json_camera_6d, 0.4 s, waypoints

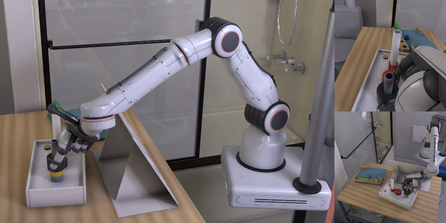R -339 142 1469, -53 78 35, -3 -42 91, 33, tips 21 30 176, 21 102 178, 9 64 89, -14 60 80, -31 60 73. Base. Camera 886, 4 -91 -42
{"arm": {"position": [-0.339, 0.142, 1.469], "rotation": [-0.849, -0.468, -0.244, -0.027, -0.423, 0.906], "gripper": 0.033, "thumb": [0.021, 0.030, 0.176], "index": [0.021, 0.102, 0.178], "middle": [0.009, 0.064, 0.089], "ring": [-0.014, 0.060, 0.080], "little": [-0.031, 0.060, 0.073]}, "base": [0.000, 0.000, 0.000]}

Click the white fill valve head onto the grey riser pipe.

{"arm": {"position": [-0.335, 0.133, 1.466], "rotation": [-0.845, -0.472, -0.250, -0.027, -0.430, 0.902], "gripper": 0.043, "thumb": [0.021, 0.022, 0.176], "index": [0.021, 0.110, 0.178], "middle": [0.009, 0.061, 0.101], "ring": [-0.014, 0.057, 0.089], "little": [-0.030, 0.056, 0.081]}, "base": [0.000, 0.000, -0.001]}
